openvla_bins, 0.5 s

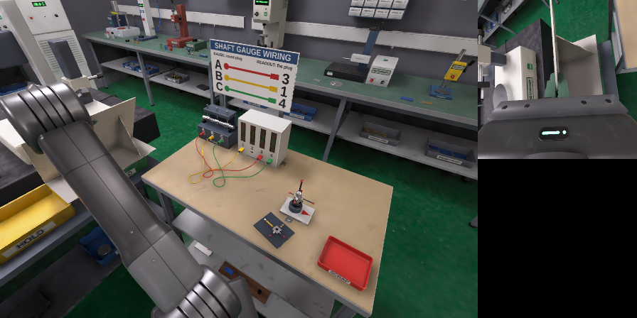R -571 -149 858, -2 10 99, 72 69 -6, 3. Base. Camera 681, 0 -77 -64

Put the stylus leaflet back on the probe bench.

129 125 125 128 128 128 1 128 128 128
